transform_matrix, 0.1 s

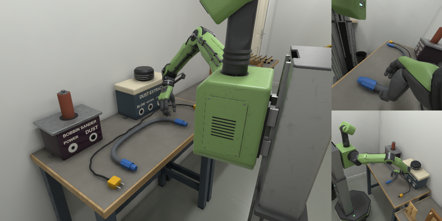R 403 -376 63, -34 7 -94, 12 99 3, 45, tips 15 17 124, 23 77 125, 6 77 125, -10 40 66. Base. Camera -33 540 556, 41 -80 -43, -89 -45 -1
matrix: -0.934 0.120 -0.336 0.403 0.101 0.992 0.072 -0.376 0.342 0.034 -0.939 0.063; gripper: 0.045; thumb: 0.015 0.017 0.124; index: 0.023 0.077 0.125; middle: 0.006 0.077 0.125; ring: -0.010 0.040 0.066
base: 0.000 0.000 0.000

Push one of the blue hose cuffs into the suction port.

matrix: -0.940 0.119 -0.320 0.397 0.108 0.993 0.054 -0.376 0.325 0.016 -0.946 0.040; gripper: 0.039; thumb: 0.015 0.020 0.124; index: 0.023 0.073 0.125; middle: 0.006 0.073 0.125
